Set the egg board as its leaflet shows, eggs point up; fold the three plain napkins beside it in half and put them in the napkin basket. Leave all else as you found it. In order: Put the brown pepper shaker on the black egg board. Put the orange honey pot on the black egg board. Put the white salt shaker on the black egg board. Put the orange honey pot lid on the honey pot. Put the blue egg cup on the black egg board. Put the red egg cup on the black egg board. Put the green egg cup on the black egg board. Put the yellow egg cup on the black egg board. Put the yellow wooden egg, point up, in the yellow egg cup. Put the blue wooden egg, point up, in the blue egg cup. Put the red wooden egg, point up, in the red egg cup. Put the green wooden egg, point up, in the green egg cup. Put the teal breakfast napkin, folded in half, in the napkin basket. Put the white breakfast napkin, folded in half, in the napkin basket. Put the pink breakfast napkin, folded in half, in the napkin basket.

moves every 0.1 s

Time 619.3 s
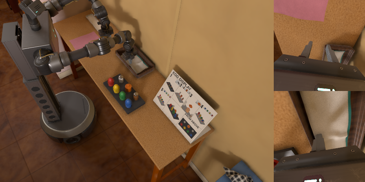C555 R487862576504600503582496558000e441774533 L438839613500600500589500546046e403748659

R500476497499500501500
R501474496499500501524
R501473495499500502500
R502473494499500502513
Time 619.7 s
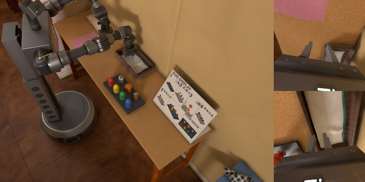C555 R487852574502600501582498558024e441768533 L438839613500600500589500546046e403748659

R502475495
R502478495499500501507
R501482495
R501485496
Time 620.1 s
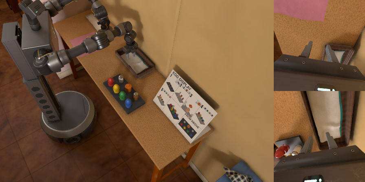C555 R488842572500600500582500558044e440762533 L438839613500600500589500546046e403748659

R501490497e499489498
R500494498e499492499
hold
R500499500500500500503
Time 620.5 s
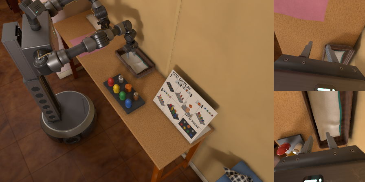C555 R488839572500600500582500558044e440759532 L438839613500600500589500546046e403748659

hold
hold
hold
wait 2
R494501500500501501500 L498500501500501500500
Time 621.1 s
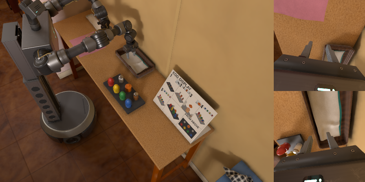C555 R488839572500600500582500558047e440759532 L438839613500600500589500546046e403748659

R488501501500502501500 L496501503500502500500
R479501502500504500500e507490479 L493501505500503500500
R469501503500507499500e508486474 L489501507500505500500
R460500504500508500500e505483475 L486502509500506500500
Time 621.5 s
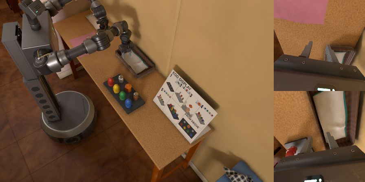C555 R477840573500600500586500551047e443755525 L434840616500600500591500541046e402748661

R454501504500509500500e504488479 L485502511500507500500
R452502505500510500500e502490485 L484502512500507500500
R452502505500510501500e501493491 L484502511500507500503
R452503505500510501500e500495495 L484503511500507500500
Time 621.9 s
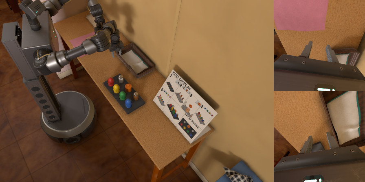C555 R457840574501600500592500538047e444751518 L427841620500600500595500531046e398748667

R452503504500510501503 L485503511500507500500
R452503504500510501500 L485503512500507500500
R453503505500510501500e498499506 L485502511500507500500
R455503505500510501500e496497510 L485502510500507501500
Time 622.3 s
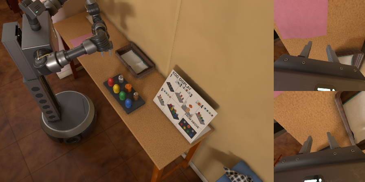C555 R437842576500600500597500524050e443751519 L421842625500600500598500521049e394748673

R460502504500509501500 L486502510500506501500
R467501503500507501500 L489502508500505500500
R474501502500505500500e496496509 L492501506500504500500
R482501501500503500500e494491509 L495501503
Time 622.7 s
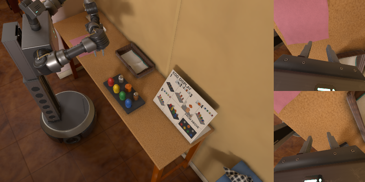C555 R425842577500600500599500515050e442750523 L417842628500600500599500515049e391748677

R489501500500502501500e495492506 L496501502500501500500
hold
R499500500
R500500500500500500500
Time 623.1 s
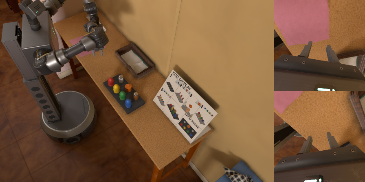C555 R422843578500600500599500514050e441748525 L416843628500600500599500514049e390749678

hold
B500500501
B500500508
B500500523
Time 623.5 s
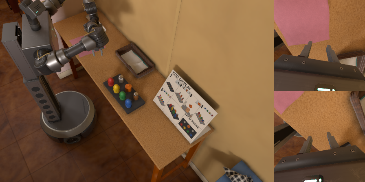C555 R422843579500600500599500515050e441748526 L415843630500600500599500515049e390749678

R500500501 L499500501 B500500539
R499500503 B500500552
L498500503 B500500561
B500500568
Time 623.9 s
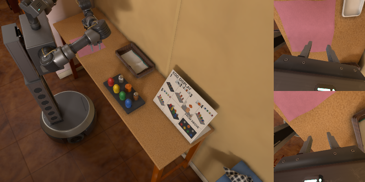C555 R417843593500600500596500529050e443748544 L402843642500600500596500529049e370749687

B500500569
B500500568
B500500560
B500500551
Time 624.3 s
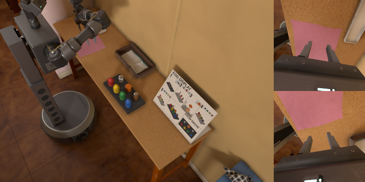C555 R405843613500600500587500549050e441748568 L380843658500600500587500549049e341749694

B500500537
B500500521
L502499498
R502500498
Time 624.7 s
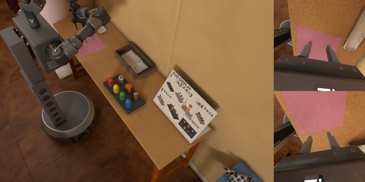C555 R401843617500600500584500554050e440748577 L374843660500600500584500554049e330749695

L502500499
hold
hold
hold
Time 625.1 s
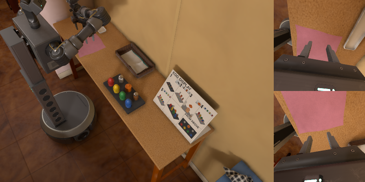C555 R401843617500600500584500554050e440748577 L374843660500600500584500554049e331749695

hold
hold
R500503500 L500503500
R500507500 L500507500
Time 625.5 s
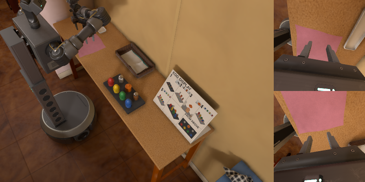C555 R401844617500600500584500554050e440748577 L374844660500600500584500554049e331749695

R500514500 L499514500
R500520500 L499520500
R500526500 L499526500
R500528500 L500528501
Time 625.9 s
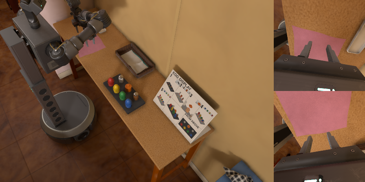C555 R401853617500600500584500554050e440755579 L374853660500600500584500554049e333755696

R501528500 L500528501
R500526500 L499526500
R500523500 L499523500
R500519500 L499519500
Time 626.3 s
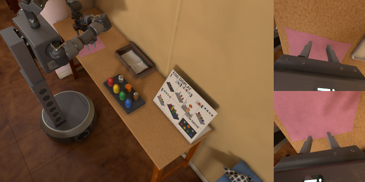C555 R401864617500600500584500554050e440764581 L374864661500600500584500554049e335764696

R500515500e498509503 L499515500
R500512500 L499512499500501500500
R500508500 L500508500
R500505500 L500504500
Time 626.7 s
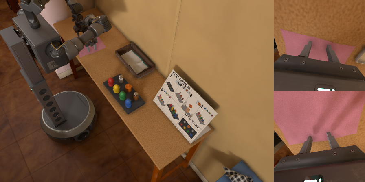C555 R401868617500600500584500554050e440767582 L374868661500600500585500553049e335768696

R500502500
L500500499
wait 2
L500500500
R500501500 L500501500
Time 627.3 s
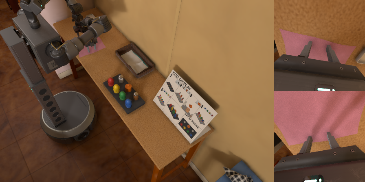C555 R401869617500600500584500554050e440768582 L374869661500600500585500553049e335769696

R500502500 L500502500
R500503500 L500503500
R500503499 L500503500
R500503499 L500503500
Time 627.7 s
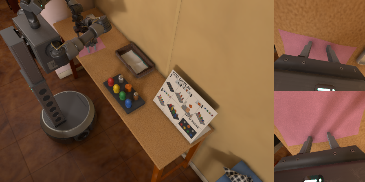C555 R401870617500600500584500554050e440769582 L374870661500600500585500553049e335770696

R500502500500500500495 L500503500500500500496
R500503500 L500504500
R500503500500500500495 L500503500500500500495
hold
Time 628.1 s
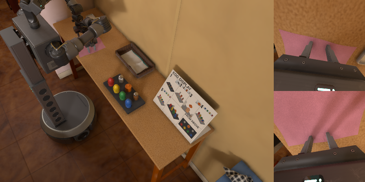C555 R401870617500600500584500554044e440769582 L374870661500600500585500553045e336770696

R501503500500501500495 L500504500500500500494
hold
R501503500500500500494 L500503500500500500495
hold
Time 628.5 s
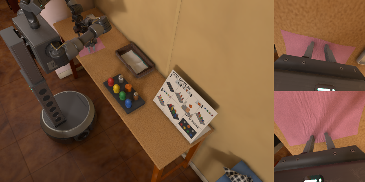C555 R401870617500600500585500553035e440769582 L373870660500600500585500553035e336770696

R501503500500500500494 L501503501500500500494
hold
R501503500500500500495 L500503501500500500494
hold
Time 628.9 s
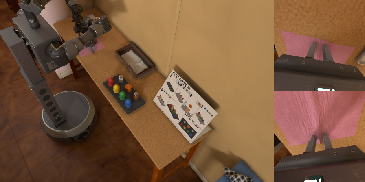C555 R401870617500600500585500553025e440769582 L374870660500600500585500553024e336770696

R501503500500500500494 L500503501500500500495
hold
R501503500500500500494 L500504500500500500494
hold
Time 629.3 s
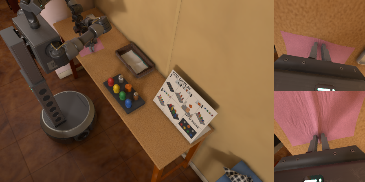C555 R401870617500600500585500553014e440769582 L374870660500600501585500553014e336770696

R501503500500500500496 L500503500500500500495
hold
R501503500500500500495 L501503501499500500495
R501503500499500500495 L501504501499500500495
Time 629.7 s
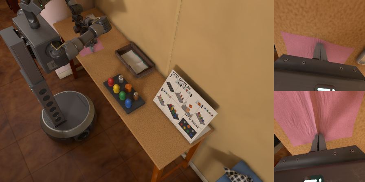C555 R401870617500600501585500553003e440769582 L374870660500600500585500553000e336770696

hold
L500503501
R500503500500500500500
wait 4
L500504501
hold
hold
R500504499 L500503501
hold
R500503500
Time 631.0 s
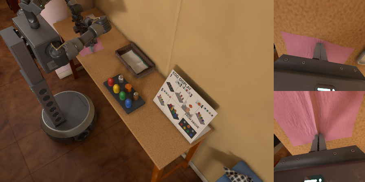C555 R401870617500600500585500553002e440769582 L374870660500600500585500553000e335770696

L500504501
hold
L500503501
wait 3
L500504501
hold
hold
R500504499 L500503501
hold
hold
R500503500 L500504501
hold
hold
L500503501
hold
hold
L500504501
hold
hold
R500504499 L500503501
hold
hold
R500503500 L500504501
hold
hold
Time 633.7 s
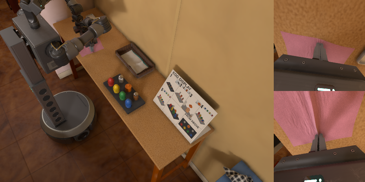C555 R401870617500600500585500553002e440769582 L374870660500600500585500553000e335770696

L500503501
hold
hold
L500504501
hold
hold
R500504499 L500503501
hold
hold
R500503500 L500504501
hold
hold
L500503501
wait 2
L500499501
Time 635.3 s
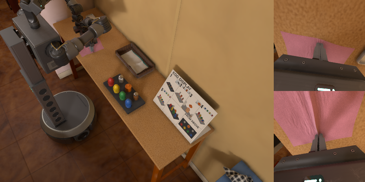C555 R401870617500600500585500553002e440769582 L374870660500600500585500553000e335770696

L500498501500500500520
L501497500
L502497499500500500540
L502497499500500500529
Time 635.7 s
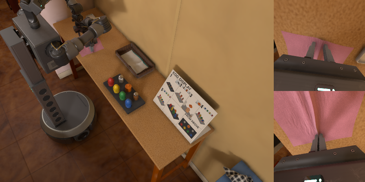C555 R401870617500600500585500553002e440769582 L374869660500600500585500553035e335769696

L502499500500500500523
L501501500
L500502500
L500503500
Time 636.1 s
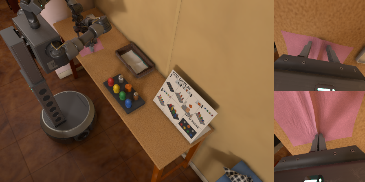C555 R401870617500600500585500553002e440769582 L374869660500600500585500553050e336769696

L500504500
hold
hold
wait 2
L500502501
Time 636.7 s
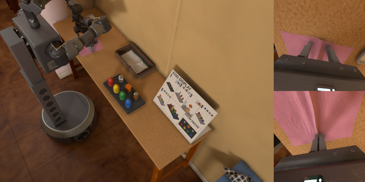C555 R401870617500600500585500553002e440769582 L374870660500600500585500553050e336770696

L500503501
L500504500
hold
hold
L500504500500500500493
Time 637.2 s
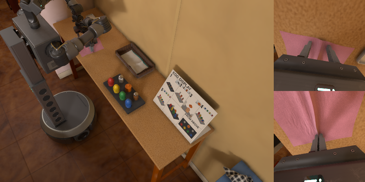C555 R401870617500600500585500553002e440769582 L374870660500600500585500553051e336770696

hold
L501503501
L501503501
L500503501500500500495
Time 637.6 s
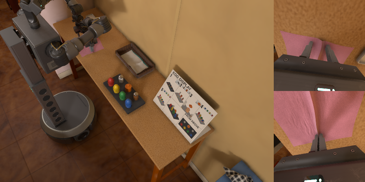C555 R401870617500600500585500553002e440769582 L374870660500600500585500553040e336770696

hold
hold
hold
L500503500500500500494
hold
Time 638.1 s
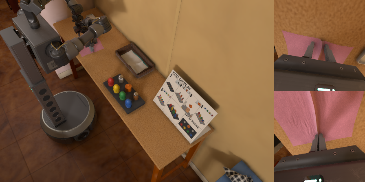C555 R401870617500600500585500553002e440769582 L374870660500600500585500553034e336770696

hold
L500504501
L500504501500500500495
hold
L501503500
hold
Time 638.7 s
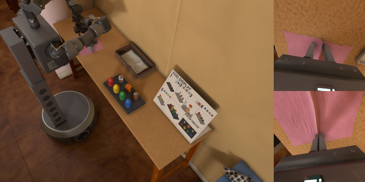C555 R401870617500600500585500553002e440769582 L374870660500600500585500553030e336770696

L500503501500499500494
hold
hold
L500504501
L500504501500500500495
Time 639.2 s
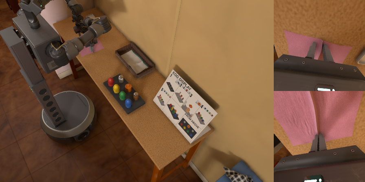C555 R401870617500600500585500553002e440769582 L374870660500600500584500554024e336770696

hold
L500503501
hold
L500503501500500500494
hold
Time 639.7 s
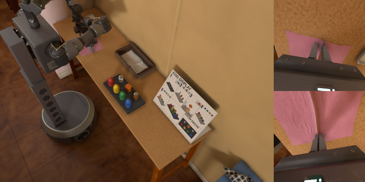C555 R401870617500600500585500553002e440769582 L374870660500600500584500554014e336770696

hold
L500504501
L500504501500500500495
hold
L500503500
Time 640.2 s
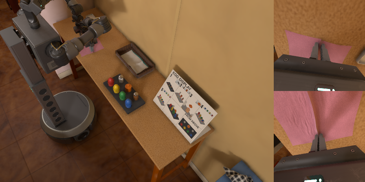C555 R401870617500600500585500553002e440769582 L374870660500600501584500554010e336770696

hold
L500503500499500500495
L500504500499500500495
hold
L499503500
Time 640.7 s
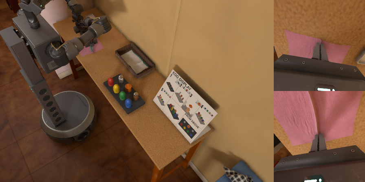C555 R401870617500600500585500553002e440769582 L374870660500600500584500554002e336770696

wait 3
L499504500
hold
L499503500500500501500
hold
hold
L499504500
hold
L499503500
hold
hold
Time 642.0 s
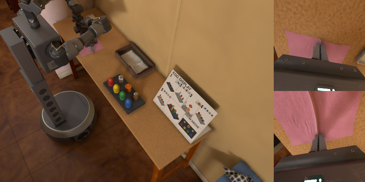C555 R401870617500600500585500553002e440769582 L374870660500600500585500553002e336770696

L499504500
hold
L499503500
hold
hold
hold
L499504500
hold
L499503500
hold
hold
L499504500
hold
L499503500
hold
hold
L499504500
hold
L499503500
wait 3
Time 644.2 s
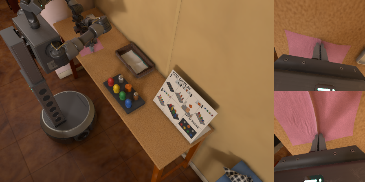C555 R401870617500600500585500553002e440769582 L374870660500600500585500553002e336770696

L499504500
hold
L499503500
hold
hold
hold
L499504500
hold
L499503500
hold
hold
L499504500
hold
L499503500
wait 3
R500501499 L499501500
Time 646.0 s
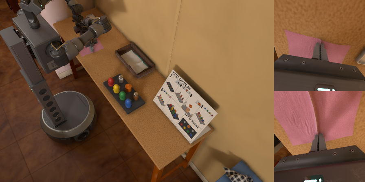C555 R401870617500600500585500553002e440769582 L374870660500600500585500553002e336770696

R500498499500501500500 L499499500500501500500
R500493500500501500495 L499493500
R500487500 L500487500
R500482499 L500481500
